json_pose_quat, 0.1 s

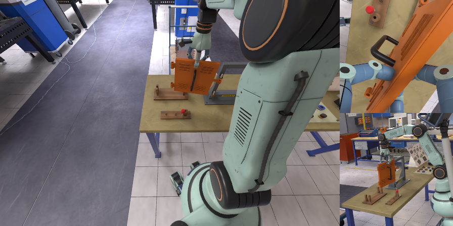R 446 -154 305, -3 4 -100, 81 -58 -5, 0, tips 0 -10 131, 6 4 130, -6 4 130. Base. Camera 37 180 658, 49 -23 -84, -43 -90 0
{"arm": {"position": [0.446, -0.154, 0.305], "rotation": [0.023, -0.890, -0.456, 0.006], "gripper": 0.000, "thumb": [0.000, -0.010, 0.131], "index": [0.006, 0.004, 0.130], "middle": [-0.006, 0.004, 0.130]}, "base": [0.000, 0.000, 0.000]}

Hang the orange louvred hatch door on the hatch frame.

{"arm": {"position": [0.405, -0.185, 0.306], "rotation": [0.020, -0.905, -0.424, 0.008], "gripper": 0.002, "thumb": [0.000, 0.003, 0.121], "index": [-0.010, -0.006, 0.115], "middle": [0.010, -0.006, 0.115]}}
